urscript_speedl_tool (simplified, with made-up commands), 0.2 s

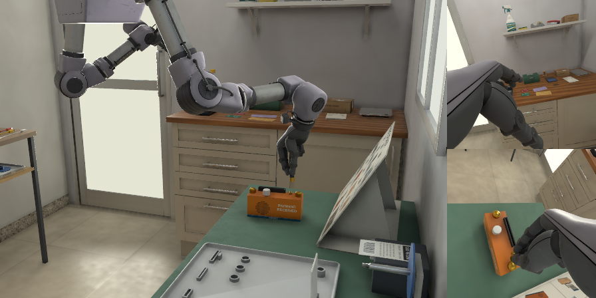R 193 403 1260, 8 96 -26, -43 27 86, 3, tips 15 36 124, 21 52 125, 5 57 125, -12 43 56, -28 41 51. L -183 98 1850, 58 77 26, -14 41 -90, 96, tips 15 13 123, 26 -106 124, 5 -107 125, -16 -106 122, -40 -102 103. Base. Camera 550, 0 26 97, 100 1 0

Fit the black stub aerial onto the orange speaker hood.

right: speedl(in_tool([-0.023, 0.068, 0.038, -0.18, -0.28, -0.57]), a=5)
right: rq_move(255)
right: set_thumb([0.000, 0.000, 0.000])
right: set_index([0.000, 0.000, 0.000])
right: set_middle([0.000, 0.000, 0.000])
right: set_ring([0.000, 0.000, 0.000])
right: set_little([0.000, 0.000, 0.000])
left: speedl(in_tool([0.000, 0.000, 0.000, 0.00, 0.00, 0.00]), a=5)
left: rq_move(0)
left: set_thumb([0.000, 0.000, 0.000])
left: set_index([0.000, 0.000, 0.000])
left: set_middle([0.000, 0.000, 0.000])
left: set_ring([0.000, 0.000, 0.000])
left: set_little([0.000, 0.000, 0.000])
set_base([0.000, 0.000, 0.00])
